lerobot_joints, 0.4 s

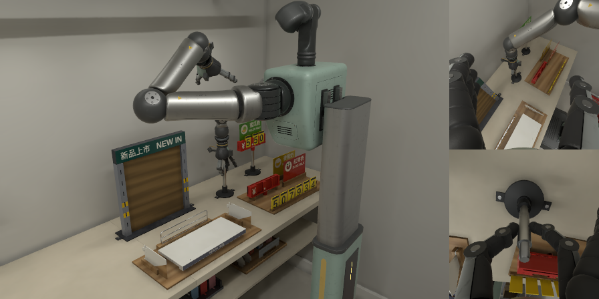R joints 83 15 -126 56 -55 14 -144, 622 -192 130, -2 -1 -100, 21 -98 0, 11, tips 0 -15 144, 23 96 134, 0 13 146, -23 96 134. L joints 89 64 -39 140 -64 18 -153, 416 73 681, 37 -77 -52, -92 -40 -6, 126, tips 0 76 145, 23 -74 147, 0 -74 147, -23 -74 147. Torso joints 941. Base. Camera -582 1177 898, 62 -71 -33, -76 -65 -2
{"right_j1.pos": 82.7, "right_j2.pos": 14.7, "right_j3.pos": -125.9, "right_j4.pos": 55.9, "right_j5.pos": -54.9, "right_j6.pos": 14.4, "right_j7.pos": -144.1, "right_grip.pos": 8, "right_thumb_x.pos": 0.0, "right_thumb_y.pos": -14.9, "right_thumb_z.pos": 143.8, "right_index_x.pos": 23.0, "right_index_y.pos": 96.2, "right_index_z.pos": 134.4, "right_middle_x.pos": 0.0, "right_middle_y.pos": 13.3, "right_middle_z.pos": 145.7, "right_ring_x.pos": -23.0, "right_ring_y.pos": 96.3, "right_ring_z.pos": 134.4, "left_j1.pos": 88.7, "left_j2.pos": 63.7, "left_j3.pos": -39.5, "left_j4.pos": 140.3, "left_j5.pos": -63.5, "left_j6.pos": 17.6, "left_j7.pos": -153.0, "left_grip.pos": 100, "left_thumb_x.pos": 0.0, "left_thumb_y.pos": 75.8, "left_thumb_z.pos": 144.9, "left_index_x.pos": 23.0, "left_index_y.pos": -74.1, "left_index_z.pos": 146.5, "left_middle_x.pos": 0.0, "left_middle_y.pos": -74.1, "left_middle_z.pos": 146.5, "left_ring_x.pos": -23.0, "left_ring_y.pos": -74.1, "left_ring_z.pos": 146.5, "t1.pos": 941.2, "forward.pos": 0.0, "left.pos": 0.0, "turn_left.pos": 0.0}

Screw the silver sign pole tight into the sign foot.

{"right_j1.pos": 77.6, "right_j2.pos": 16.9, "right_j3.pos": -112.7, "right_j4.pos": 53.1, "right_j5.pos": -63.0, "right_j6.pos": 5.9, "right_j7.pos": -103.3, "right_grip.pos": 0, "right_thumb_x.pos": 0.0, "right_thumb_y.pos": 9.7, "right_thumb_z.pos": 130.9, "right_index_x.pos": 23.0, "right_index_y.pos": 85.2, "right_index_z.pos": 141.3, "right_middle_x.pos": 0.0, "right_middle_y.pos": -23.7, "right_middle_z.pos": 122.2, "right_ring_x.pos": -23.0, "right_ring_y.pos": 85.2, "right_ring_z.pos": 141.6, "left_j1.pos": 88.7, "left_j2.pos": 63.8, "left_j3.pos": -39.4, "left_j4.pos": 140.4, "left_j5.pos": -63.5, "left_j6.pos": 17.7, "left_j7.pos": -152.9, "left_grip.pos": 100, "left_thumb_x.pos": 0.0, "left_thumb_y.pos": 75.8, "left_thumb_z.pos": 144.9, "left_index_x.pos": 23.0, "left_index_y.pos": -74.1, "left_index_z.pos": 146.5, "left_middle_x.pos": 0.0, "left_middle_y.pos": -74.1, "left_middle_z.pos": 146.5, "left_ring_x.pos": -23.0, "left_ring_y.pos": -74.1, "left_ring_z.pos": 146.5, "t1.pos": 941.3, "forward.pos": -0.1, "left.pos": -0.1, "turn_left.pos": 0.0}
